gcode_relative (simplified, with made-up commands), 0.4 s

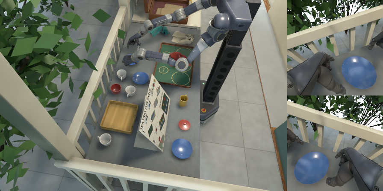R 685 36 73, 2 38 -93, 100 -6 0, 50, tips 15 3 124, 15 91 125, 6 44 74, -10 40 66, -21 39 60. L 685 207 70, 3 -38 -93, -100 -7 0, 67, tips 15 10 123, 15 -101 125, 6 -43 74, -10 -40 66, -21 -39 60. Base. Camera 371 1348 1270, 10 -56 -82, -99 -17 0

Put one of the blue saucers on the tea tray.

T1 G91 G1 X1.1 Y5.4 Z-16.1 A1.5 B0.0 C1.8 S49.6
T2 G91 G1 X1.4 Y-5.8 Z-15.4 A-1.8 B-0.1 C-1.9 S53.2
T2 M100 (thumb) 0.1 -6.5 1.0
T2 M100 (index) 0.1 7.8 0.8
T2 M100 (middle) -0.5 0.3 0.9
T2 M100 (ring) 0.1 -1.1 -0.7
T2 M100 (little) -0.2 -1.0 0.4
